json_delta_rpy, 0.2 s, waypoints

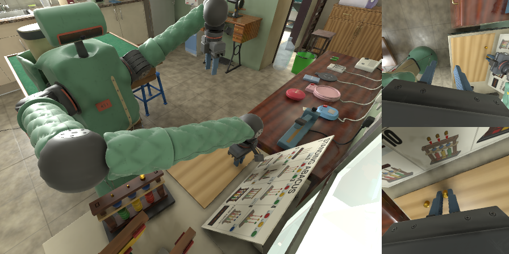R 781 122 34, 0 -1 -100, -32 -95 1, 14. L 527 281 311, 0 0 -100, 86 -51 0, 44. Camera 877 -355 675, -41 58 -70, 81 58 0

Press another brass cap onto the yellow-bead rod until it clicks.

{"right": {"position": {"x": -33.7, "y": -73.2, "z": 120.0}, "rotation": {"roll": 0.2, "pitch": -0.2, "yaw": 0.0}, "grip": 0.00}, "left": {"position": {"x": -0.5, "y": -0.2, "z": 0.4}, "rotation": {"roll": -0.1, "pitch": 0.2, "yaw": 0.5}}}
